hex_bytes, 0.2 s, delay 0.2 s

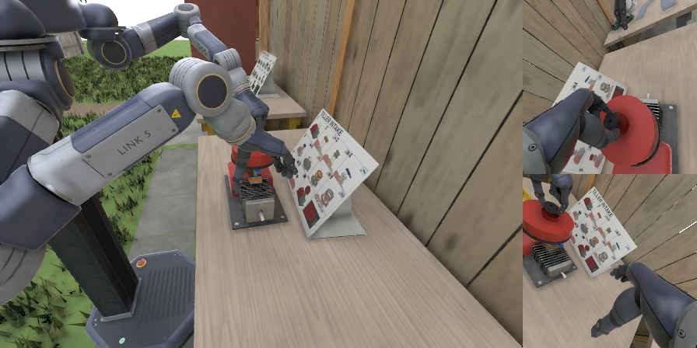R 1 285 407, 0 100 1, 80 0 60, 96, tips 15 -12 123, 21 106 124, 4 107 126, -13 107 122, -28 105 102. L -23 325 710, 1 100 0, -79 0 62, 16, tips 15 -26 124, 15 -69 125, 6 -45 63, -10 -43 56, -22 -42 51. Base. Camera 606, 1 56 83, 100 -1 0

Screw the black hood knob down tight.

8027FC7FE80080080000080080080080080080080080080080080080080080080080780A7FE7E3814540C997EF82E7FE7FE7D57F8800800800800800800800800800800800800
